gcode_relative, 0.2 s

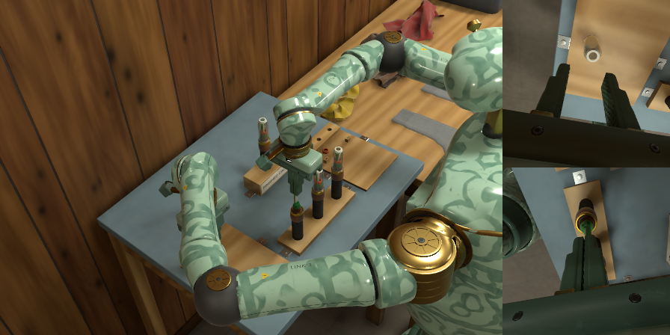R 420 83 180, 1 0 -100, 100 -1 1, 0. L 505 292 139, -1 0 -100, -1 -100 0, 36. Base. Camera -116 784 1097, 50 -52 -69, -77 -63 -8

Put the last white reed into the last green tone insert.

T1 G91 G1 X-0.7 Y0.8 Z-2.1 A0.0 B0.0 C0.0 S0.2
